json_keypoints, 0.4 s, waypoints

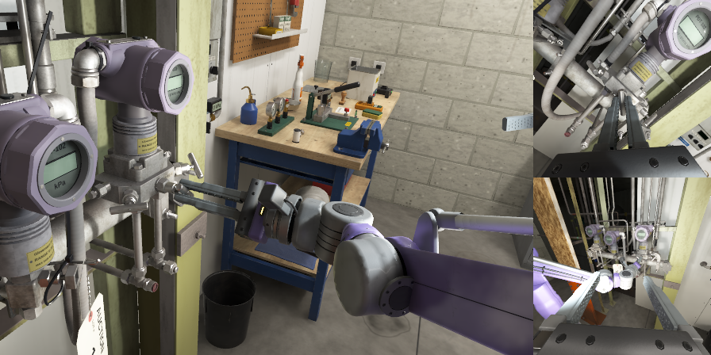R 249 -74 1368, 29 94 -20, 94 -32 -15, 80. L 483 300 1203, 68 73 -1, 49 -44 75, 11. Camera -60 426 1495, 82 -39 -42, -38 -92 10
{"right": {"points": [215.2, -186.1, 1392.4, 202.7, -57.8, 1375.8, 296.3, -89.6, 1360.9]}, "left": {"points": [400.9, 211.7, 1204.0, 490.0, 292.9, 1214.5, 475.2, 306.4, 1191.5]}}

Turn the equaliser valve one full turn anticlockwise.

{"right": {"points": [214.7, -186.5, 1392.3, 202.1, -58.2, 1375.8, 295.8, -89.9, 1360.8]}, "left": {"points": [400.1, 212.4, 1203.9, 491.5, 291.4, 1220.4, 471.9, 309.5, 1187.3]}}
